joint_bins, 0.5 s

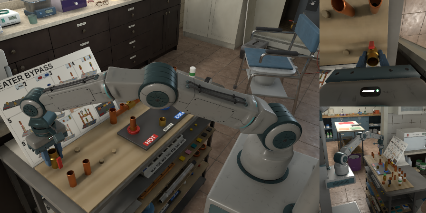R joints -36 62 -14 48 13 71 31, 660 348 45, 0 0 -100, 12 99 0, 33. Torso joints 430. Base. Camera 55 705 696, 41 -71 -58, -86 -51 2

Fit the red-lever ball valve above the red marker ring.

129 113 127 141 126 130 125 54 128 128 128 128
